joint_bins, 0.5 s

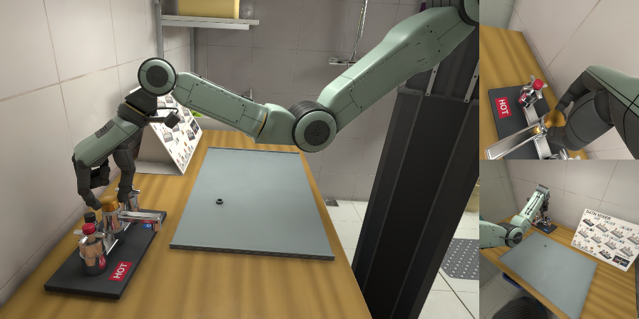R joints 38 41 72 15 -79 -24, 699 -391 124, 0 0 -100, 98 -21 0, 15, tips 18 32 149, 21 79 150, 8 54 84, -13 50 74. Torso joints 640. Base. Camera 896 143 456, -67 -62 -41, -69 72 5

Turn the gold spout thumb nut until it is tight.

128 128 128 128 128 128 44 116 122 129 138 134 129 128 128 128 128 128 128 128 128 128 128
